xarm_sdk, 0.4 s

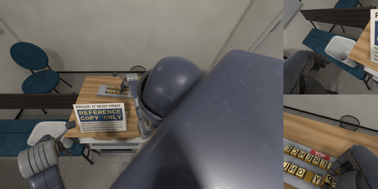R 466 -486 68, 31 34 -89, 39 -90 -21, 9, tips 16 30 124, 16 63 126, 7 44 67, -10 42 60, -21 40 54. L 429 3 230, 0 0 -100, -100 0 0, 96, tips 15 12 123, 21 -106 124, 4 -106 125, -13 -107 122, -28 -104 102. Base. Head -62 54. Camera 67 -67 771, 27 -52 -81, -88 -47 0
right.set_servo_cartesian([466.5, -485.6, 68.4, -166.8, -24.4, 18.0])
right.set_gripper_position(79)
right.move_thumb(15.6, 29.5, 124.2)
right.move_index(15.5, 62.7, 126.0)
right.move_middle(6.6, 44.3, 67.2)
right.move_ring(-9.6, 41.7, 60.0)
right.move_little(-21.2, 40.4, 54.4)
left.set_servo_cartesian([429.1, 3.5, 229.7, 179.9, 0.1, -90.0])
left.set_gripper_position(850)
left.move_thumb(15.0, 12.0, 123.1)
left.move_index(21.1, -105.7, 124.2)
left.move_middle(4.0, -106.2, 125.3)
left.move_ring(-12.6, -106.9, 121.5)
left.move_little(-28.2, -104.4, 102.2)
base.move(0.0, 0.0, 0.0)
head.move(-62.1, 54.0)

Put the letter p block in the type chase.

right.set_servo_cartesian([467.9, -484.1, 51.9, -166.9, -23.4, 18.0])
right.set_gripper_position(0)
right.move_thumb(16.7, 35.7, 122.6)
right.move_index(16.2, 57.1, 124.1)
right.move_middle(6.6, 44.3, 67.1)
right.move_ring(-9.9, 41.1, 60.7)
right.move_little(-20.9, 40.4, 54.3)
left.set_servo_cartesian([429.3, 3.5, 229.6, 179.8, 0.1, -90.0])
base.move(0.2, 0.1, 0.0)
head.move(-61.9, 54.0)
